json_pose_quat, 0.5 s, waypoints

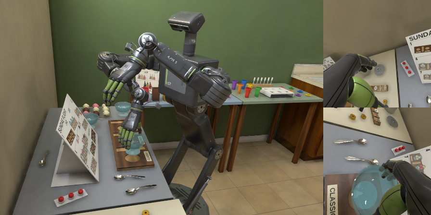R 385 44 119, -9 -5 -99, 88 47 -11, 96, tips 16 -17 120, 21 112 119, 4 103 126, -12 104 122, -28 106 101. L 542 168 405, 0 0 -100, -100 0 0, 96, tips 15 12 123, 21 -106 124, 4 -106 125, -13 -107 122, -28 -104 102. Base. Camera 989 891 722, -62 -69 -38, -76 64 8
{"right": {"position": [0.385, 0.044, 0.119], "rotation": [0.026, -0.513, -0.857, 0.046], "gripper": 0.096, "thumb": [0.016, -0.017, 0.120], "index": [0.021, 0.112, 0.119], "middle": [0.004, 0.103, 0.126], "ring": [-0.012, 0.104, 0.122], "little": [-0.028, 0.106, 0.101]}, "left": {"position": [0.542, 0.168, 0.405], "rotation": [0.001, 0.707, -0.707, -0.001], "gripper": 0.096, "thumb": [0.015, 0.012, 0.123], "index": [0.021, -0.106, 0.124], "middle": [0.004, -0.106, 0.125], "ring": [-0.013, -0.107, 0.122], "little": [-0.028, -0.104, 0.102]}, "base": [0.000, 0.000, 0.000]}

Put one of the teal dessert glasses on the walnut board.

{"right": {"position": [0.384, 0.039, 0.082], "rotation": [0.042, -0.512, -0.857, 0.052], "gripper": 0.095, "thumb": [0.012, -0.003, 0.123], "index": [0.020, 0.106, 0.120], "middle": [0.006, 0.083, 0.126], "ring": [-0.012, 0.100, 0.123], "little": [-0.028, 0.105, 0.101]}, "left": {"rotation": [0.001, 0.707, -0.707, -0.002]}}
